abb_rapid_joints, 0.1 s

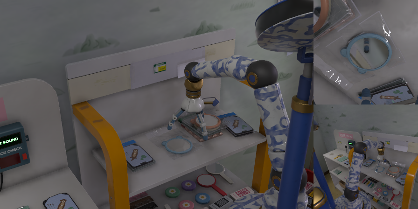R joints 0 21 5 91 -2 67 -112, 532 34 87, 1 0 -100, -48 88 -1, 142, tips 0 -95 138, 77 45 143, -79 46 141. Torso joints 538. Base. Camera -607 900 950, 75 -46 -47, -53 -85 -2
MoveAbsJ [-0.3,21.5,5.1,91.0,-2.3,66.9,-112.4], vmax, fine, tool0;
g_MoveTo 142.1;
Set_thumb [0.0,-95.4,138.4];
Set_index [77.4,44.5,142.6];
Set_middle [-79.1,46.5,140.8];
Set_torso [537.6];
Set_base [0.0,0.0,0.0];

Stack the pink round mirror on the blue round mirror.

MoveAbsJ [4.3,22.8,4.0,89.0,-2.4,67.8,-118.7], vmax, fine, tool0;
Set_thumb [0.0,-92.4,140.4];
Set_index [79.5,45.7,141.1];
Set_middle [-79.9,47.0,140.8];
Set_base [-0.1,-0.1,0.0];
